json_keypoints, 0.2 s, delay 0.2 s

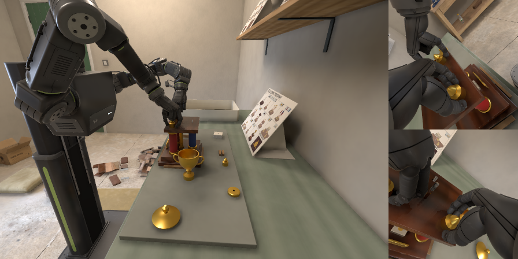R 434 -39 192, -1 0 -100, 98 -22 -1, 29, tips 11 19 104, 21 60 105, 5 61 106, -9 36 48, -19 35 44. L 436 74 192, 0 1 -100, 6 100 1, 30, tips 14 -18 104, 20 -60 105, 5 -61 105, -9 -35 50, -18 -34 44. Base. Camera 567 -709 440, -6 93 -37, 100 6 0
{"right": {"points": [434.8, -38.1, 312.2, 410.2, -33.4, 192.3, 458.0, -44.0, 192.0], "thumb": [10.6, 19.0, 103.8], "index": [21.0, 60.2, 105.3], "middle": [5.3, 60.9, 105.7], "ring": [-8.8, 35.7, 48.4], "little": [-18.5, 34.6, 44.4]}, "left": {"points": [436.0, 72.5, 311.6, 437.7, 98.7, 191.9, 434.7, 48.9, 191.4], "thumb": [14.2, -17.9, 104.2], "index": [19.7, -60.1, 105.2], "middle": [4.7, -60.8, 105.2], "ring": [-8.5, -35.2, 50.0], "little": [-18.3, -33.8, 44.1]}, "base": [0.0, 0.0, 0.000]}

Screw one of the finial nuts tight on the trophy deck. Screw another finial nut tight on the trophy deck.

{"right": {"points": [433.8, -39.2, 312.6, 421.6, -42.8, 192.6, 446.8, -35.7, 192.6], "thumb": [12.2, 23.3, 104.1], "index": [20.0, 55.2, 105.3], "middle": [5.4, 53.6, 104.7], "ring": [-8.8, 33.7, 55.4], "little": [-17.6, 32.6, 50.4]}, "left": {"points": [435.4, 72.4, 313.0, 421.3, 88.0, 192.9, 449.6, 55.4, 193.1], "thumb": [12.3, -23.5, 104.8], "index": [19.7, -55.6, 105.2], "middle": [5.7, -55.9, 105.3], "ring": [-8.5, -33.3, 55.6], "little": [-18.1, -33.3, 50.6]}, "base": [0.1, -0.1, 0.000]}
